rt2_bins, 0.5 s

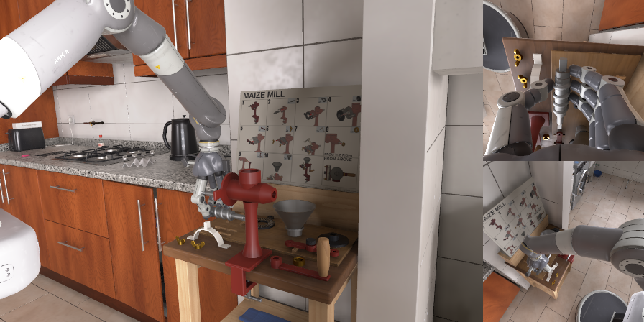R 671 87 74, 0 0 -100, 99 15 0, 28, tips 0 -29 174, 30 17 177, 0 22 177, -30 22 178. Base. Camera 10 -628 389, 73 66 -18, 66 -75 -4

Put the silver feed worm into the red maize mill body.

0 76 141 190 125 123 128 233 128 128 128 128 128 128 128 128 128 128 128 127 128 128 128
